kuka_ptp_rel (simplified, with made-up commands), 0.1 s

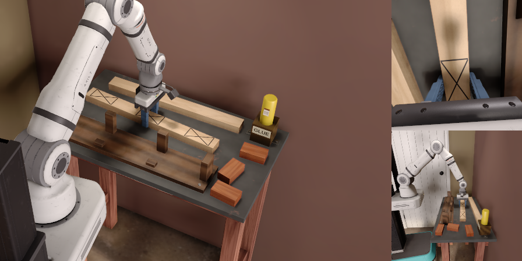R joints 11 45 106 0 29 -88, 571 -103 17, 0 0 -100, -97 24 0, 46. Torso joints 481. Camera -791 -527 1259, 73 14 -67, 25 -96 7

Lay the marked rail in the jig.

PTP_REL {A1 0.00, A2 -0.88, A3 0.15, A4 0.00, A5 0.70, A6 0.00}
GRIP(37.8)
